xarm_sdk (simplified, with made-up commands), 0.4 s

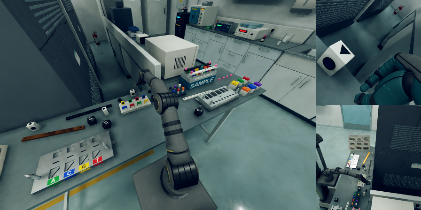R 691 -62 49, 0 0 -100, 100 6 0, 0, tips 13 30 105, 13 48 106, 5 37 62. Base. Camera 12 122 583, 62 -31 -72, -45 -89 0
arm.set_servo_cartesian([690.7, -61.7, 49.2, -179.9, 0.2, 93.7])
arm.set_gripper_position(0)
arm.move_thumb(12.8, 29.8, 104.6)
arm.move_index(13.3, 48.1, 105.6)
arm.move_middle(5.1, 36.6, 62.3)
base.move(0.0, 0.0, 0.0)

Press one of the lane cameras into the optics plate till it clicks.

arm.set_servo_cartesian([691.3, -59.7, 62.9, -180.7, -0.1, 93.7])
arm.set_gripper_position(165)
arm.move_thumb(12.6, 16.7, 104.6)
arm.move_index(12.6, 61.5, 105.7)
arm.move_middle(5.9, 36.6, 62.6)
base.move(0.0, -0.2, 0.0)
